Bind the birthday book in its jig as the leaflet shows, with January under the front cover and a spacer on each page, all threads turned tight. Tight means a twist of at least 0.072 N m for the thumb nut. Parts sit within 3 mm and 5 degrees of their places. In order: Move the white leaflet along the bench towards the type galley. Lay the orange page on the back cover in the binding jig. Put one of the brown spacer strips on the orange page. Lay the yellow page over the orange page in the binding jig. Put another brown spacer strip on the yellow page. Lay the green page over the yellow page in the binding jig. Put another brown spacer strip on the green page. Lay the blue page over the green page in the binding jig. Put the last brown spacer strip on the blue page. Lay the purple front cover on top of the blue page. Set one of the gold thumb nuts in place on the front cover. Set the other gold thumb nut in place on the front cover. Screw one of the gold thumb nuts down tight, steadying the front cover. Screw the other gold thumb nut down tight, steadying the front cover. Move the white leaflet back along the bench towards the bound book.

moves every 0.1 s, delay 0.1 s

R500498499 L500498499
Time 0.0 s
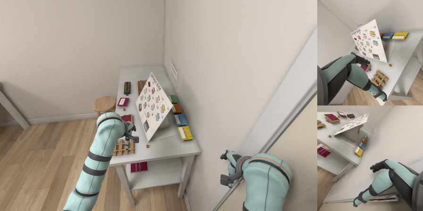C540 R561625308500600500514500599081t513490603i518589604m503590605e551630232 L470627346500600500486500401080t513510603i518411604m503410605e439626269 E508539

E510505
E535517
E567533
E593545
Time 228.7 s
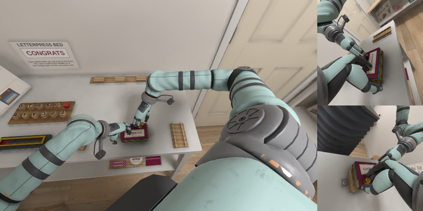C553 R490637328500600500447500415022t513522604i518556605m503557605e569577335 L469638312501600502428502431052t513493604i518428606m504429605e410596236 E460549

R498498500500443500500
R499498500500444500500 Lm499493502
R499499499500444499500 Li500499500
R498499499500444499500
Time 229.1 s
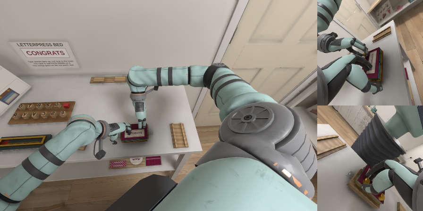C553 R490637328500600500528500404022t513522604i518556605m503557605e549577339 L470638312501600502427502431052t513493604i518429605m503428605e410596236 E460549

R499499500501444500500
R499498500501458500500t500505500i500496500m500495500
R500498499500481499500
R501499500500510499500i500496500m500495500
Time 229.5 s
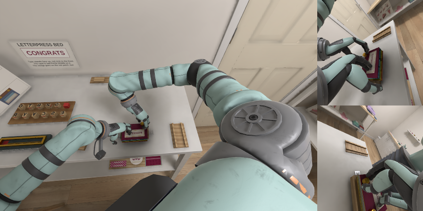C553 R489636328500600500576500434016t513525605i518554605m503553605e539575340 L470638312501600502427502431053t513493604i518428605m503427605e410596237 E460549

R501500500500536500500t500501500i500499500m500499500
R502500500500550500500t501511497i499493498m500497499
R502499500500554500500t502521492i499487495m500494497
R502499500500555501500t504528487i499482492m500491496
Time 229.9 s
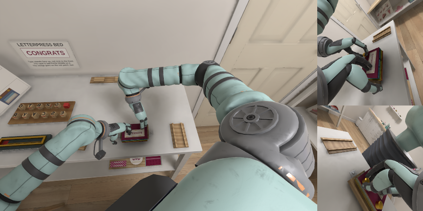C553 R490637328501600500518500402010t512528604i518551605m503550605e551576339 L470638312501600502427502431052t513493604i518428605m503428605e410596236 E460549

R501499499500555501500t504525488i499484493m501493496e546505489
R501499499500555500500t504523490m501492497
R501499499500555501500t504522491i499485494m501493497
R501499499500555501500t504520491
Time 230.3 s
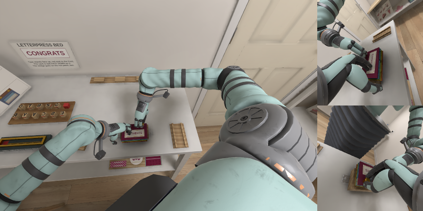C553 R490637328501600501439501421009t512530604i517551605m503551605e570577334 L469638312501600502427502431052t513493604i518428605m503428605e410596236 E460549

R501500499500554501500t504519492i500486495
R501500498500555500500t503517494i499488496m500494498e529494487 Lm500494501
R501500497500554500500t503515495i498489496
R501500496500554501500t503513496e516524479
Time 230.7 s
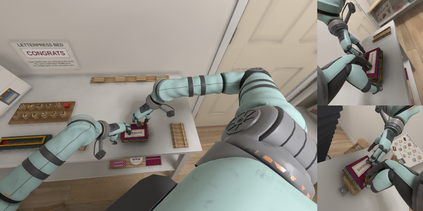C553 R490637328502600500400502492009t512530604i518552605m503551605e583575329 L469638312501600502427502431053t513493604i518428605m503427605e410596237 E460549

R500500497500554501500t503512496i499490497e508542474 Lm500494502
R500499499501542501500t503510497i500491497m501495498
R500499499501520501500t503509497m501494497
Rt503508497
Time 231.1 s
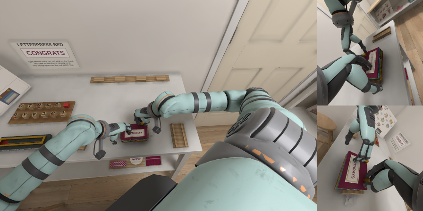C553 R490636328500600499412500547009t512530604i518552605m503551605e584588321 L469638312501600502427502431053t513493604i518428605m503427605e410596237 E460549

Rm500495498
R501499499i499492497 Li499500501m500495503
Rt501504499i499496499m500498499
R501499499501498500500t499500500i500500501m501500500
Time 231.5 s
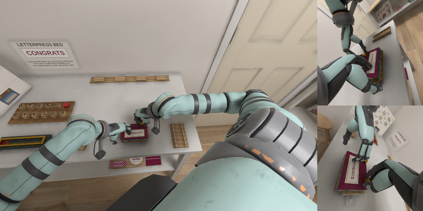C553 R490636327500600500412500548010t513529604i518552605m503551605e584588320 L470638312501600502427502431052t513493604i518428606m503428605e410596237 E460549

R501500499500484499500t500499500i500501500m500501500
R501500499500462499500t500498500i500501500m500502500
R501500500500449500500t500497500i500502499m500502499
R501499502500446500500t500496500i500503499m500502499e485467523
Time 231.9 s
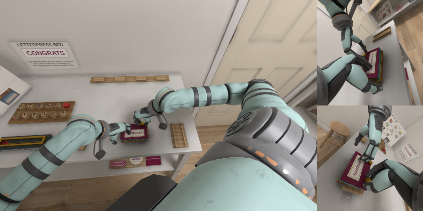C553 R490637327501600500400501501014t512528604i518554606m503555605e584576328 L469638312501600502427502431052t513493604i517428606m503428606e409596237 E460549

R500498503500446500500t500497500 Li500499499
R499497501499445500500i500501500m500501500
R499497500499444500500 Lm500493501
R499498499499444500500t500499500
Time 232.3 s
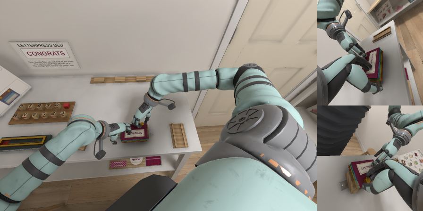C553 R490637328501600501424501435019t512525604i518557605m503556605e576573333 L469638312501600502428502431052t513493604i517428605m503428606e409596237 E460549

R498498499499444500500t500498500
R498498499499444500500 Li500501500
R499499499500444499500
R499499499501444499500
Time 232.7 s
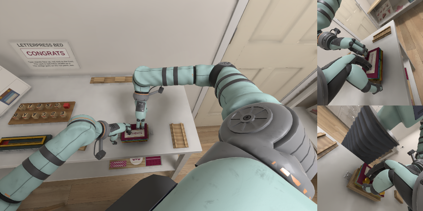C553 R490637328499600499507499400020t512523604i518556605m503556605e554576339 L469638312501600502427502431053t513493604i517428605m504428605e410596236 E460549

R499498500501444499500 Li501501500m500494502
R499499500501444499500t501499500i499500500
R499499499501458499500t501503500i499496500m500496500
Li500501501
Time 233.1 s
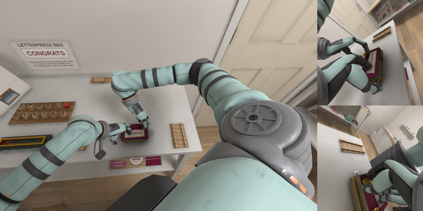C553 R489637328500600500574500432020t512523604i518556605m503555605e539574341 L470638312501600502427502431053t513493604i518428605m504427605e410596236 E460549

R500499500500510500500t500503501i500495500m500496500 Lm500494503
R501499500500536500500t500503501i500496500m500497500
R502499500500551500500i501500500 Lm500495502
R502499501500554500500t500503499i500497499m501499500
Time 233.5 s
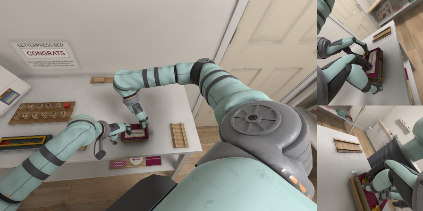C553 R489637328500600500538500408013t512526605i518552606m503551605e546575340 L470638312501600502428502431052t513493604i518429606m503428605e410596236 E460549

R502499500500555500500t501512496i499491497m501497499
R501499499500555501500t503520492i499486495m501494497 Li500499500
R501499499500554501500t503518493
R501499499500554501500t503519493i499487495m500492497 Li500499499
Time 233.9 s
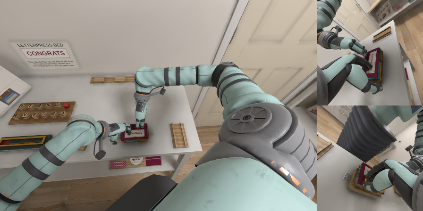C553 R490637328501600500457501410009t512529604i518550605m504551605e565575337 L469638312501600502428502431052t513493604i518429606m503428605e410596236 E460549

R501500499500555500500t503518493
R501500499500555500500e535492487
R501500499500554501500t502516494
R501500498500552501500t502515495i500488496m500493497e522505486
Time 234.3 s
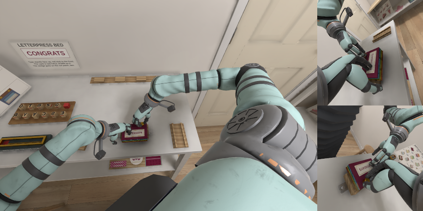C553 R490637328501600500404501471009t513529604i517551605m503550605e580571332 L469638312501600502428502431053t513493604i518428605m503427605e410596237 E460549

R501500497500552500500t502513495i500489496
R501500498500554500500t502512496m501494497
R500499499501543501500t501506498i499495498m501496498 Lm500495502
R501499500502521501500t500499500i499501500m501499500 Lm500495502
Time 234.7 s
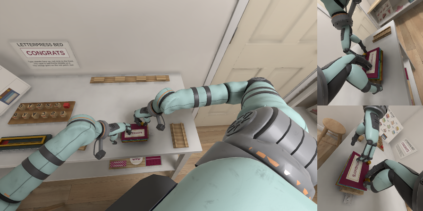C553 R490636327501600499407501537008t512530603i519550605m503551605e584580325 L470638312501600502427502431053t513493604i518428605m504428605e410596236 E460549

R501500500501492500500t500498500i499501500m500500499
R501501499500465499500t500498500i499501500m500501500
R502500500500450499500t500498500i500501500m500501500
R502499502500447500500t500497500i500503500m500502500e487467521
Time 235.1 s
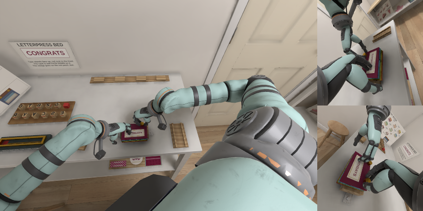C553 R490637327501600500400501504014t512527604i518553605m503554606e583573329 L469638312501600502428502431052t513493604i518428605m504428605e409596236 E460549

R501498503500447500500m500502499 Lm500495502
R499498502500446501500i500502499
R499498500499445501500m500501500
R499498499499444500500
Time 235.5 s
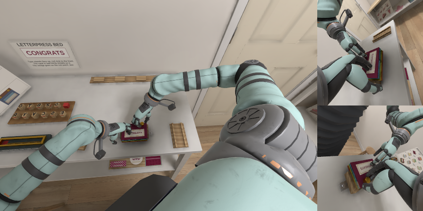C553 R490637328500600500428500431018t512525604i518556605m503556605e573571335 L469638312501600502428502431052t513493604i518428605m503428605e409596236 E460549

R498498499500443500500t501499500
R498498500500444500500t501498501i500500501
R499498500500444499500m501500500
R499499499500444499500
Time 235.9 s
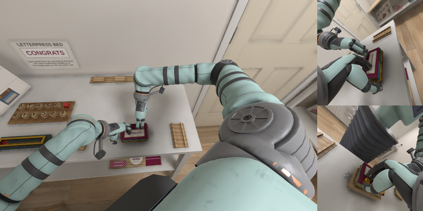C553 R490637328500600500503500400020t513523604i518557605m503556605e555574340 L470638312501600502427502431052t513493604i518428605m504428605e410596236 E460549

R498499499500444500500t500499500
R499499499501444500500
R499498500501454499500
R499498500501475499500 Lm500495502
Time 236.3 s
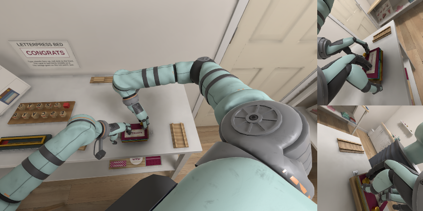C553 R489636328500600500572500431021t513523604i518556606m504556605e539573341 L470638312501600502427502431053t513493604i518428605m504428605e410596236 E460549

Lm500495502
R500499500500499500500
hold
Rt500504500i500494500m500495500
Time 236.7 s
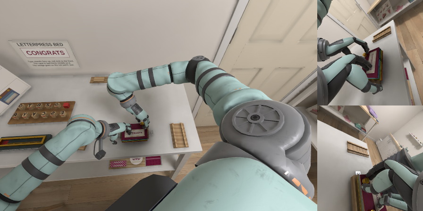C553 R489636328500600500576500436021t513523604i518556606m504556605e538573341 L470638312501600502427502431053t513493604i518428605m503428605e410596236 E460549

R500500500500501500500
R501500500500511500500m500495500
R501499500500533500500t500504500i500499499m500497500
R501499500500549500500t500504499i500494498m500498499
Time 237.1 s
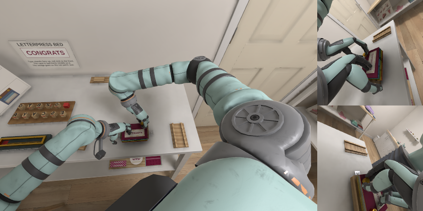C553 R489637328500600500559500419013t513526604i518553606m504551606e542573341 L470638312501600502427502431053t513493604i518428605m503427605e410596237 E460549

R502499500500554500500t501513496i499488496m500496498
R502499500500554500500t502520492i499483494m500493497
R501499499500554501500t503519492i499485494m500494497
R501499499500555501500m500493497
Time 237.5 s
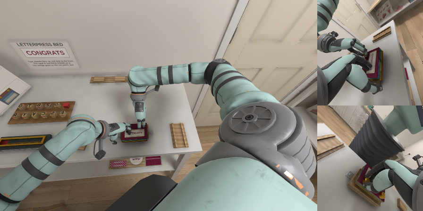C553 R490637328501600500491500400009t512529604i518550605m503550605e554574340 L470638312501600502427502431053t513493604i518428605m504428605e410596236 E460549

R501499499500555501500t504517494i498487495
R501498499500555501500t504515495m501494498
R501499499500555500500t503514495i498488496
R501499499500554500500t503512496i499488496m501495498
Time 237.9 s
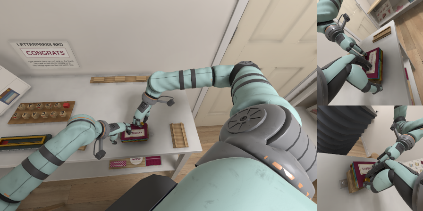C553 R490637328501600500414501449009t513529603i518551606m503550605e576570334 L469638312501600502428502431053t513493604i518428605m503427605e410596237 E460549

R501499497500552501500t502510497i499489496m500496498e523505485
R501499496500551501500t502507498i499490497e520527478 L500507499
R500499497500553501500t502507498i499492497m500497498e512542475
R500499499501547501500t501504499i499495499m500497499 L500506498
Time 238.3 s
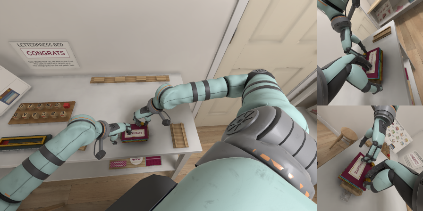C553 R490637327501600499403501526009t513529604i518550606m503552605e584579326 L470638312501600502427502431053t513493604i518428605m504428605e410596236 E460549

R500498500502526501500t500501500i500499500m500499500
R501499500501498500500t500499500i500501500m501500500
R502500499500470499500t500499500i500502500m501501500
R502500500500452499500t500498500m500501500
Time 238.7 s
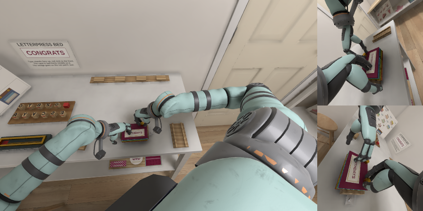C553 R490637327501600500404501527012t513528604i519552606m503554606e584579326 L470638312501600502428502431053t513493604i518428605m503428605e410596237 E460549

R501499501500447500500t500497500i500503500m500501500 Lm500496503
R500498503500448501500t500497500i500504499m500502499
R500498502500447501500
R499497500499445500500m500502499
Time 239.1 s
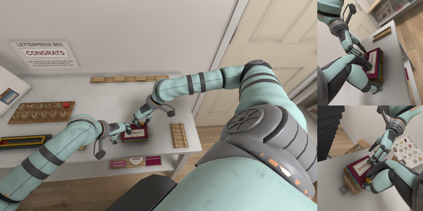C553 R490637328501600501413501451018t513525604i519556605m503556605e577569334 L470638312501600502428502431052t513493604i518428605m503428605e410596236 E460549

R498497500499444500500m500501500 Lm500495502
R498498500499443500500t500498500
R498498499500444500500 Lm500494502
R498498499500444500500t500498501 L499506498
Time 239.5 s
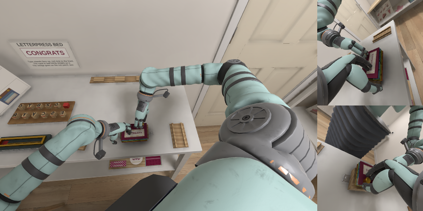C553 R490637328500600500478500402020t513524604i519556605m503557605e560573339 L470638312501600502427502431052t513493604i518428605m503428605e410596236 E460549

R499499499500444499500
R499499499501443499500
R498498499501444500500i499500500
R498498500500451500500t500504500i499497500m500496500
